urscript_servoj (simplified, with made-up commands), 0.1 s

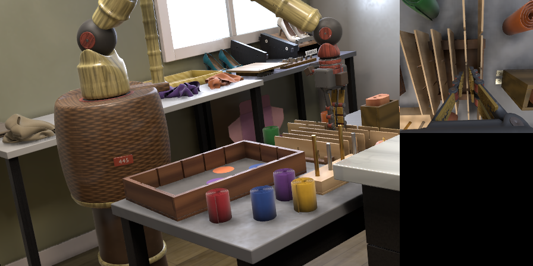R joints -54 44 34 49 -1 53 29, 472 596 57, 0 -1 -100, -42 91 -1, 13. Torso joints 283. Camera 2051 -202 498, -95 24 -23, 27 95 -14
servoj([-0.9360, 0.7712, 0.5940, 0.8608, -0.0110, 0.9170, 0.5119])
rq_move(230)
set_torso([0.283])

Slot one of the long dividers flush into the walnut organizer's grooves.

servoj([-0.9369, 0.7784, 0.5967, 0.8591, -0.0109, 0.9062, 0.5123])
